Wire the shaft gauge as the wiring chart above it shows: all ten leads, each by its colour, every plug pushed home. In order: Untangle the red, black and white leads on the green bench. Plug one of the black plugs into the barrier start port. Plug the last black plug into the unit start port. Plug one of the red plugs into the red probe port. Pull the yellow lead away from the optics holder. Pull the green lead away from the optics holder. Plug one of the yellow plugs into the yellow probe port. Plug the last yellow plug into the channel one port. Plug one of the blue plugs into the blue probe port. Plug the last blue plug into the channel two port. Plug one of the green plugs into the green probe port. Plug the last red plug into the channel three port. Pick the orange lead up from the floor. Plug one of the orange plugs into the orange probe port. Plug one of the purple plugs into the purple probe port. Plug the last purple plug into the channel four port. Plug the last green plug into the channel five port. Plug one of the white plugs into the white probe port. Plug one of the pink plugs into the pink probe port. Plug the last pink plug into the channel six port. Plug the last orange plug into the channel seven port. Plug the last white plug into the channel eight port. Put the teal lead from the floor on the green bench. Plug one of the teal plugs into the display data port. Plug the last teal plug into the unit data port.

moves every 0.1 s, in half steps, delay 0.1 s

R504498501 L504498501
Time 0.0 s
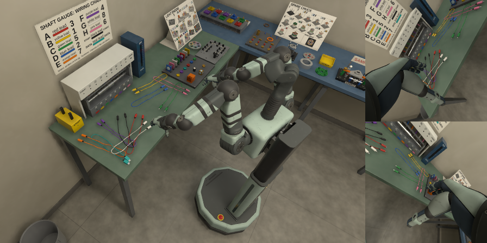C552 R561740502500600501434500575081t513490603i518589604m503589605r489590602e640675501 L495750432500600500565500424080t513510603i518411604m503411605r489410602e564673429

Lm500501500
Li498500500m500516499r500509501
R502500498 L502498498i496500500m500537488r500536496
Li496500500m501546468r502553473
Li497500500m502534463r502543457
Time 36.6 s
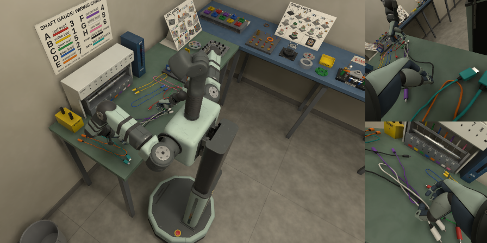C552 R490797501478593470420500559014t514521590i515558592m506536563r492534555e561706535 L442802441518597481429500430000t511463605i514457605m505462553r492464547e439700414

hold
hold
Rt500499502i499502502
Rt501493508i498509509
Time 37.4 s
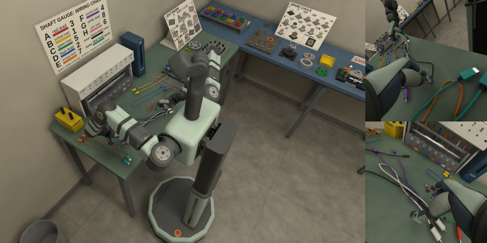C552 R490797501478593470420500559053t514495605i512585605m506536563r492534555e561706535 L442802441518597481429500430000t511463605i514457605m505462553r492464547e439700414

Rt499494499
hold
Rt500502500i500499500
Rt500506501i500496501
Rt500509501i500493500
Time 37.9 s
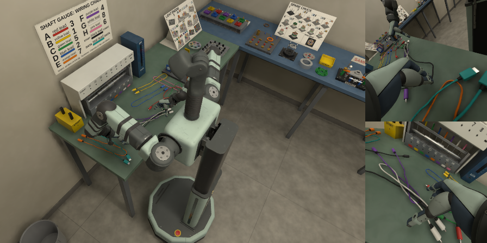C552 R490797501478593470420500559056t513492604i513584605m506536563r492534555e561706535 L442802441518597481429500430000t511463605i514457605m505462553r492464547e439700414

Rt499510501i499493500
Rt500511500i500493499
Rt500511500i500492499
Rt500511500i500491500
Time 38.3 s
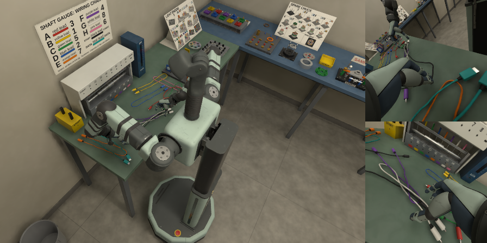C552 R490797501478593470420500559039t513504605i513574606m506536563r492534555e561706535 L442802441518597481429500430000t511463605i514457605m505462553r492464547e439700414

Rt500510500i500490500
Rt500509500i500489500
Rt500509500i500489500
Rt500509500i500489500
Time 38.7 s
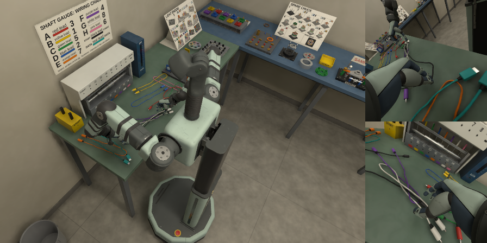C552 R490797501478593470420500559020t513516605i513562606m506536563r492534555e561706535 L442802441518597481429500430000t511463605i514457605m505462553r492464547e439700414

Rt500510500i500494500
Rt500504500i500495500
Rt500504500i500497500
Rt500504499i501494499
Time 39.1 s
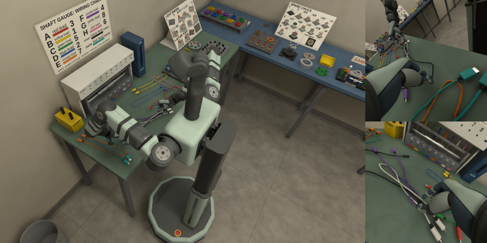C552 R490797501478593470420500559007t513525605i513553606m506536563r492534555e561706535 L442802441518597481429500430000t511463605i514457605m505462553r492464547e439700414

Rt500502500i500499500
Rt500501500
hold
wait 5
R495506495500506500500
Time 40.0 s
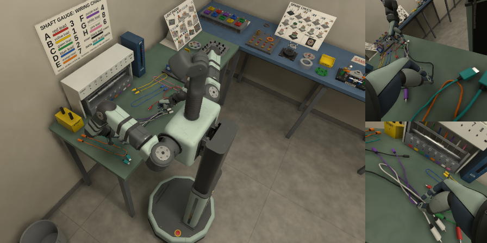C552 R490797501478593470420500559004t513527605i513551606m506536563r492534555e561706535 L442802441518597481429500430000t511463605i514457605m505462553r492464547e439700414

R488516489500516500500
R484524487500520500500
R482530486502522500500
R488530489502516500500
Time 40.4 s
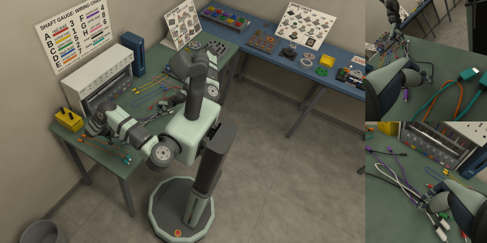C552 R487801500475593472426500568004t513527605i513551606m506536563r492534555e551711537 L442802441518597481429500430000t511463605i514457605m505462553r492464547e439700414

R498526491
R503522496
R503518496
R503512496
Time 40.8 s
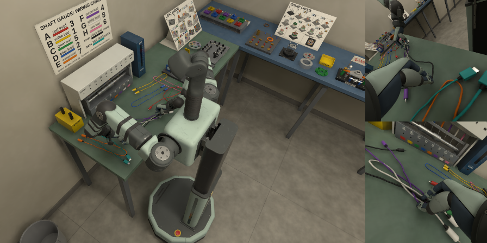C552 R486806499473593474430500571004t513527605i513551606m506536563r492534555e547716537 L442802441518597481429500430000t511463605i514457605m505462553r492464547e439700414

hold
R503506496i500501500
hold
hold
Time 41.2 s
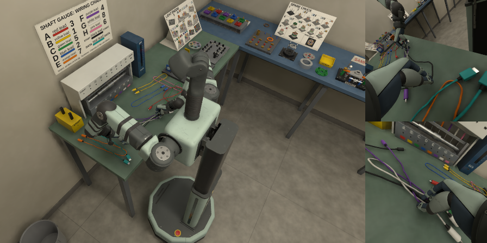C552 R485807499472593474430499572003t513527605i513550605m506536563r492534555e546717537 L442802441518597481429500430000t511463605i514457605m505462553r492464547e439700414

hold
R503494494i499503501
R505484493
R506484489
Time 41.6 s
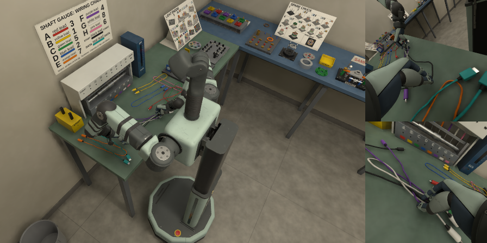C552 R486807499473593474430499571004t513527605i513551605m506536563r492534555e546716537 L442802441518597481429500430000t511463605i514457605m505462553r492464547e439700414

R507490487
R506500489i500499500
R503508493
R503514496
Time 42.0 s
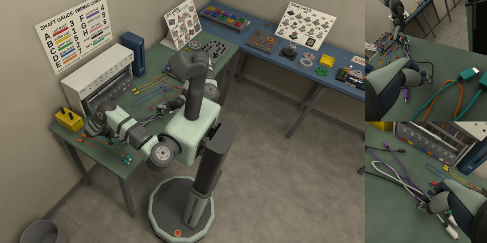C552 R486805497473593474430500571004t513527605i513552606m506536563r492534555e547716537 L442802441518597481429500430000t511463605i514457605m505462553r492464547e439700414

R500514498
hold
Ri500501500
hold
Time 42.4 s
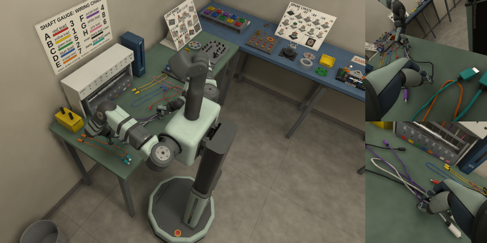C552 R486807498473593474430499571003t513527605i513550605m506536563r492534555e547718537 L442802441518597481429500430000t511463605i514457605m505462553r492464547e439700414

hold
Ri500502500
hold
Rt500503500i500500501
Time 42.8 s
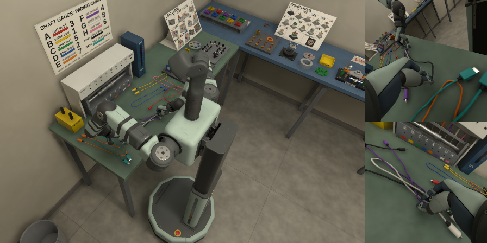C552 R486807498473593474430499571003t513527605i513550605m506536563r492534555e546718537 L442802441518597481429500430000t511463605i514457605m505462553r492464547e439700414

Rt500506500i500497501
hold
Rt500506500i501494500
Rt500506500i501494500
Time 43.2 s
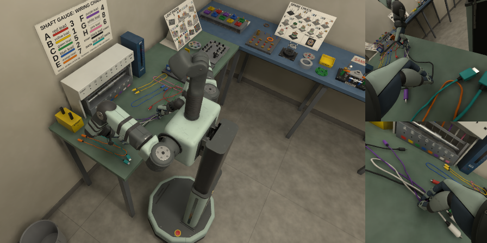C552 R486807498473593474430499572000t513532605i513549606m506536563r492534555e547718537 L442802441518597481429500430000t511463605i514457605m505462553r492464547e439700414

Rt500506500i501493499
R503506494t500506499i501492497
Rt500507497i501491497m500500499
Rt501515494i503484493m500500498r500500498
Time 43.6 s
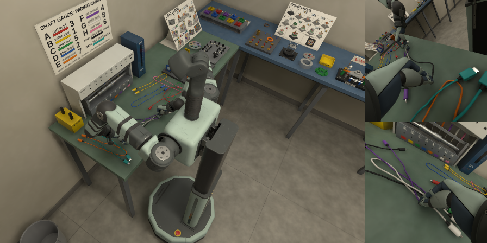C552 R486807498473593474430499572000t513536605i514544606m506536563r492534555e546718537 L442802441518597481429500430000t511463605i514457605m505462553r492464547e439700414

Rt502522491i504477489m500500497
Rm500500497r500500497
Ri505477489m500500497
Rm500500497r500500498
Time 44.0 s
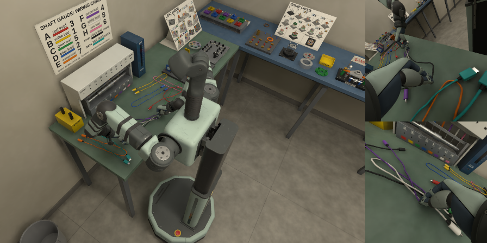C552 R486807498473593474430499571000t512538605i514544606m506536560r492534553e546718537 L442802441518597481429500430000t511463605i514457605m505462553r492464547e439700414

Rr500500498
Rm500500497r500500498
Rt504521491r500500498
R505506495m500500497r500500498
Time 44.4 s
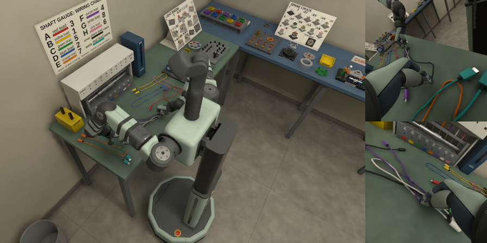C552 R486807498473593474430499571000t511538605i514544606m506537557r492534551e546718537 L442802441518597481429500430000t511463605i514457605m505462553r492464547e439700414

Rr500501498 L499496494
Rm500500498 L496490487
Rm500501498r500501499 L492482476500498500500
Rr500501499 L488474467500494500500
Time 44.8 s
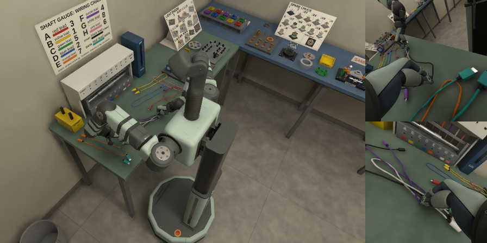C552 R486807498472593474430499572000t511538605i514544606m506537554r492535548e546718537 L441801439518597481429500430000t511463605i514457605m505462553r492464547e439698413

L485468460500492500500
L484466456500494500500
L484464456500494500500
L485462460500494500500
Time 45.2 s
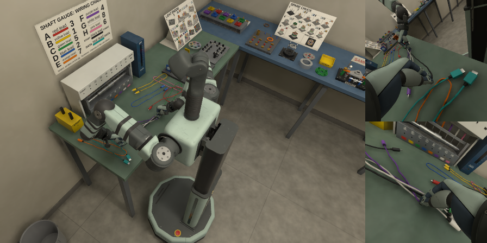C552 R486807497472593474430499571000t511538605i514544606m505538553r492536547e546718537 L438794431519597482432500426000t511463605i514457605m505462553r492464547e438692409

L488458465500494500500
L490456466500494500500
L492454468500494498500
L492452470500494498500
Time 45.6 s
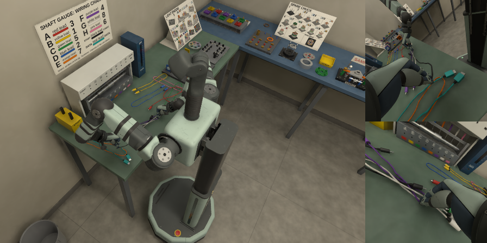C552 R486807497472593474430499571000t511538605i514544606m505538553r492536547e546718537 L436787425519597483436500424000t511463605i514457605m505462553r492464547e439686405

L492452470500494500500
L494454470500494500500
L495458473500496500500
L494464476500496500500
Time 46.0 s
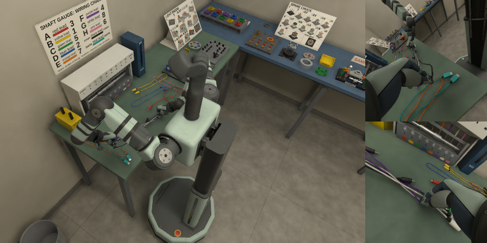C552 R486807497472593474430499571000t511538605i514544606m505538553r492536547e546718537 L434777419520597484439500421000t511463605i514457605m505462553r492464547e441678400

L497476483
L500488490
L501496496
hold
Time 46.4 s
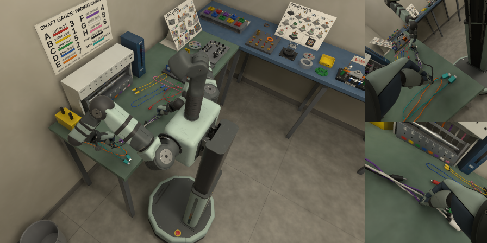C552 R486807497472593474430499571000t511538605i514544606m505538553r492536547e546718537 L433772416521597485440500420000t511463605i514457605m505462553r492464547e442674397

hold
hold
L502490492500498500500
L501480486
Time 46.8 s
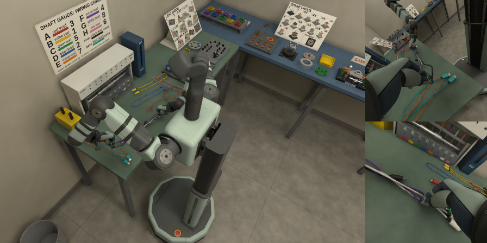C552 R486807497472593474430499571000t511538605i514544606m505538553r492536547e546718537 L433772416521597485440500420000t511463605i514457605m505462553r492464547e442674397

L500470480500498500500
L499462473500496500500
L499458471
L500456469500496500500
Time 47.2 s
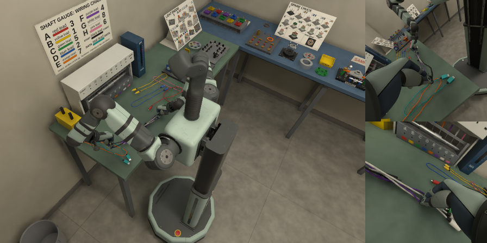C552 R486807497472593474430499571000t511538605i514544606m505538553r492536547e546718537 L433766412521597485442500419000t511463605i514457605m505462553r492464547e444670394

L500456469500496500500
L499456471500496500500
L501458472500496498500
L502458470500496498500
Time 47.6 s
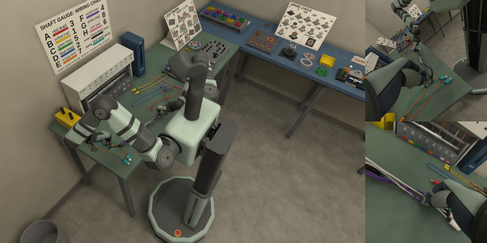C552 R486807497472593474430499571000t511538605i514544606m505538553r492536547e546718537 L433756406521597486445500417000t511463605i514457605m505462553r492464547e449663387

L500458469500496500500
L499458471
L500466478500498500500
Rt505521491 L501474482
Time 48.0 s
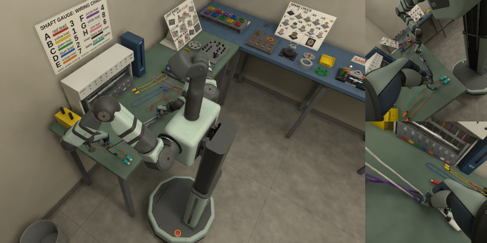C552 R486807497473593474430499571000t510538605i514543606m505538553r492536547e546718537 L433749400522597486447500415000t511463605i514457605m505462553r492464547e452659383

L500486490500498500500
L501494496
hold
hold
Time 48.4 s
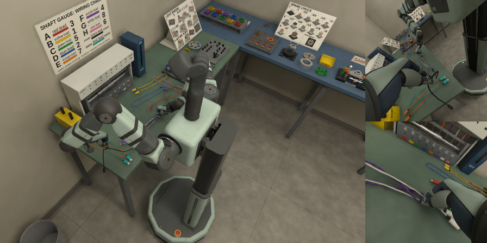C552 R486807497473593474430499571000t510538605i514543606m505538553r492536547e546718537 L433746398522597487448500415000t511463605i514457605m505462553r492464547e453658380

hold
hold
hold
hold
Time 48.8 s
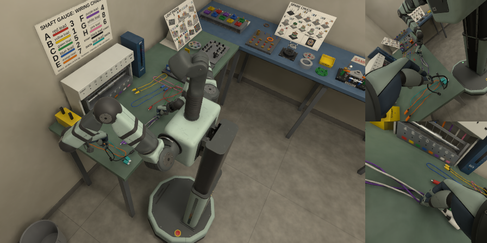C552 R486807497473593474430499571000t510538605i514543606m505538553r492536547e546718537 L433746398522597487448500415000t511463605i514457605m505462553r492464547e453658380

hold
hold
hold
hold
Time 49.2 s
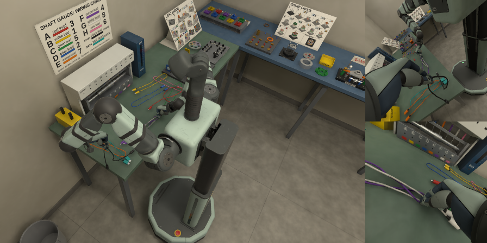C552 R486807497473593474430499571000t510538605i514543606m505538553r492536547e546718537 L433746398522597487448500415000t511463605i514457605m505462553r492464547e453658380

hold
hold
hold
hold
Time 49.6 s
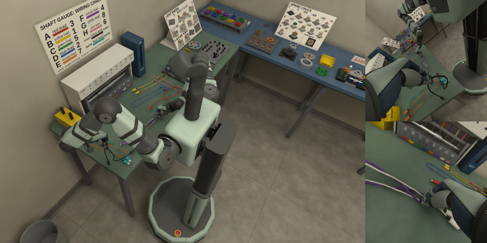C552 R486807497473593474430499571000t510538605i514543606m505538553r492536547e546718537 L433746398522597487448500415000t511463605i514457605m505462553r492464547e453658380

hold
hold
hold
hold
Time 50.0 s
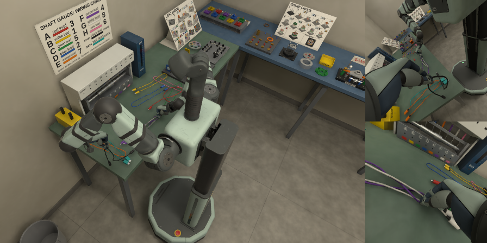C552 R486807497473593474430499571000t510538605i514543606m505538553r492536547e546718537 L433746398522597487448500415000t511463605i514457605m505462553r492464547e453658380

hold
hold
hold
hold
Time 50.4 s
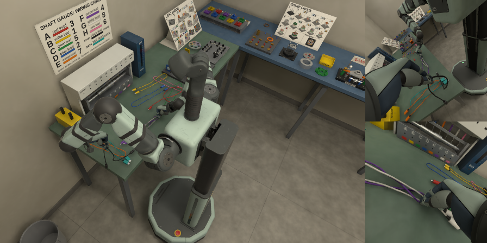C552 R486807497473593474430499571000t510538605i514543606m505538553r492536547e546718537 L433746398522597487448500415000t511463605i514457605m505462553r492464547e453658380

hold
hold
hold
hold
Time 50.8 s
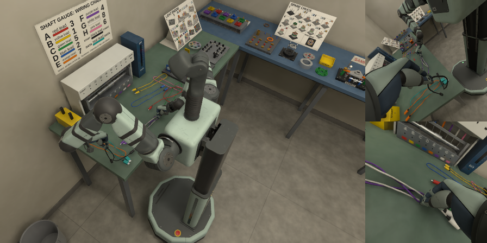C552 R486807497473593474430499571000t510538605i514543606m505538553r492536547e546718537 L433746398522597487448500415000t511463605i514457605m505462553r492464547e453658380

hold
hold
hold
hold
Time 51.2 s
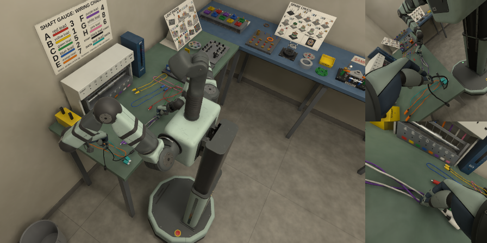C552 R486807497473593474430499571000t510538605i514543606m505538553r492536547e546718537 L433746398522597487448500415000t511463605i514457605m505462553r492464547e453658380

hold
hold
hold
hold
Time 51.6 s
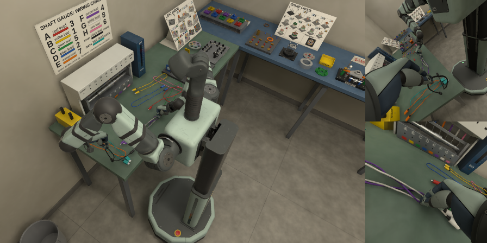C552 R486807497473593474430499571000t510538605i514543606m505538553r492536547e546718537 L433746398522597487448500415000t511463605i514457605m505462553r492464547e453658380

hold
hold
hold
hold
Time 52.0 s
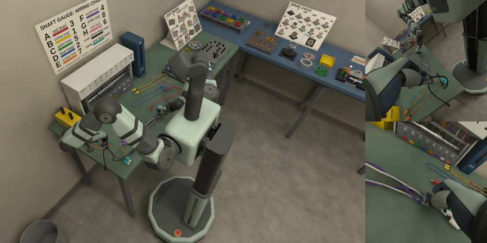C552 R486807497473593474430499571000t510538605i514543606m505538553r492536547e546718537 L433746398522597487448500415000t511463605i514457605m505462553r492464547e453658380

hold
hold
hold
hold
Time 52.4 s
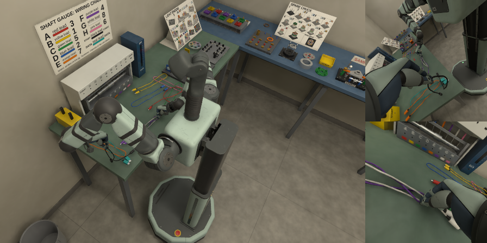C552 R486807497473593474430499571000t510538605i514543606m505538553r492536547e546718537 L433746398522597487448500415000t511463605i514457605m505462553r492464547e453658380

hold
hold
hold
hold
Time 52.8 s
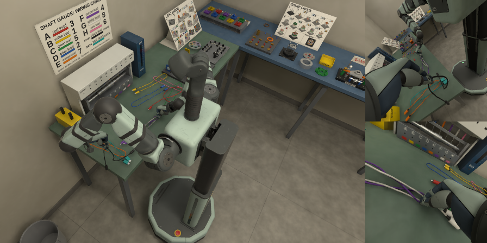C552 R486807497473593474430499571000t510538605i514543606m505538553r492536547e546718537 L433746398522597487448500415000t511463605i514457605m505462553r492464547e453658380

hold
hold
hold
hold
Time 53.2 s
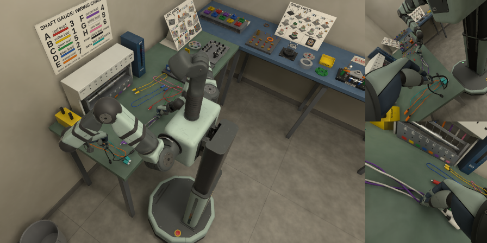C552 R486807497473593474430499571000t510538605i514543606m505538553r492536547e546718537 L433746398522597487448500415000t511463605i514457605m505462553r492464547e453658380

hold
hold
hold
hold
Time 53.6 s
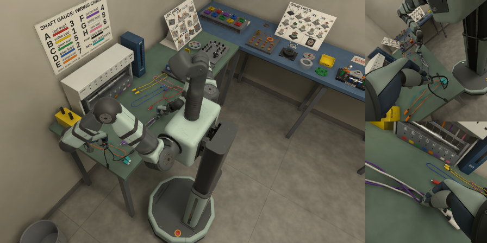C552 R486807497473593474430499571000t510538605i514543606m505538553r492536547e546718537 L433746398522597487448500415000t511463605i514457605m505462553r492464547e453658380

hold
hold
hold
hold
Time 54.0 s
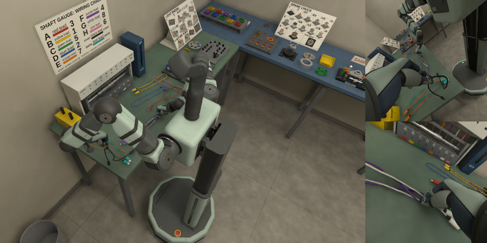C552 R486807497473593474430499571000t510538605i514543606m505538553r492536547e546718537 L433746398522597487448500415000t511463605i514457605m505462553r492464547e453658380

hold
hold
hold
hold
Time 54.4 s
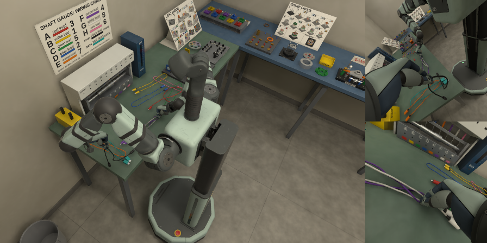C552 R486807497473593474430499571000t510538605i514543605m505538553r492536547e546718537 L433746398522597487448500415000t511463605i514457605m505462553r492464547e453658380

hold
hold
hold
hold
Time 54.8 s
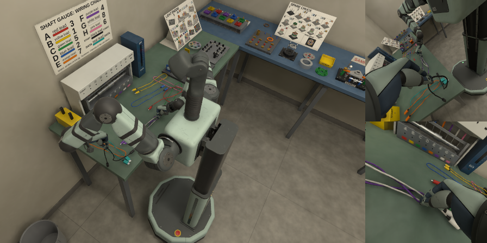C552 R486807497473593474430499571000t510538605i514543605m505538553r492536547e546718537 L433746398522597487448500415000t511463605i514457605m505462553r492464547e453658380

hold
hold
hold
hold
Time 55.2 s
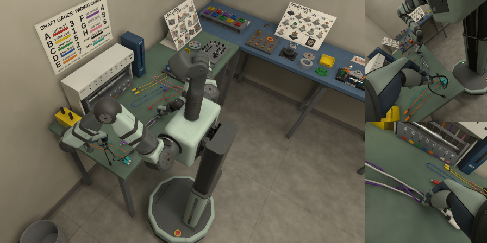C552 R486807497473593474430499571000t510538605i514543605m505538553r492536547e546718537 L433746398522597487448500415000t511463605i514457605m505462553r492464547e453658380

hold
hold
hold
hold
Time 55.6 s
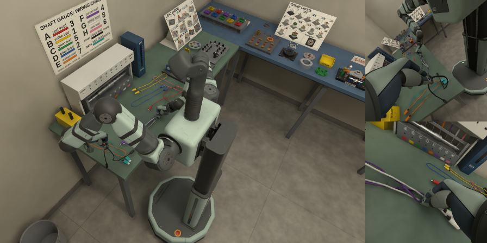C552 R486807497473593474430499571000t510538605i514543605m505538553r492536547e546718537 L433746398522597487448500415000t511463605i514457605m505462553r492464547e453658380

hold
hold
hold
hold
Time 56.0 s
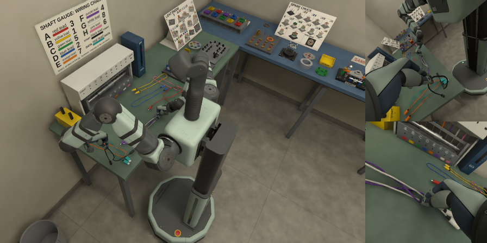C552 R486807497473593474430499571000t510538605i514543605m505538553r492536547e546718537 L433746398522597487448500415000t511463605i514457605m505462553r492464547e453658380

hold
hold
hold
hold
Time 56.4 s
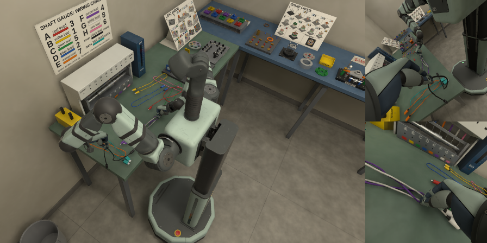C552 R486807497473593474430499571000t510538605i514543605m505538553r492536547e546718537 L433746398522597487448500415000t511463605i514457605m505462553r492464547e453658380

hold
hold
hold
hold
